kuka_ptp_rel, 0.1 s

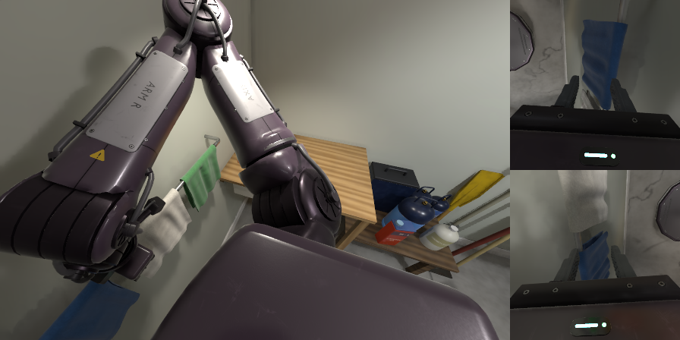R joints 131 31 -110 139 -72 0 106, 386 -107 851, 43 1 -90, -90 0 -43, 49. L joints 132 30 -111 139 -71 0 106, 385 83 852, 42 1 -91, 91 0 42, 49. Torso joints 940. Base. Head -70 45. Camera 79 -91 1253, 24 -66 -71, -94 -34 0

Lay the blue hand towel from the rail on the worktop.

R: PTP_REL {A1 0.30, A2 1.61, A3 -0.26, A4 1.10, A5 0.03, A6 -0.28, A7 -0.44}
L: PTP_REL {A1 0.08, A2 -1.60, A3 0.71, A4 -0.29, A5 -0.28, A6 0.52, A7 1.31}
SET_base({forward 6.1, left 22.7, turn_left 0.08})
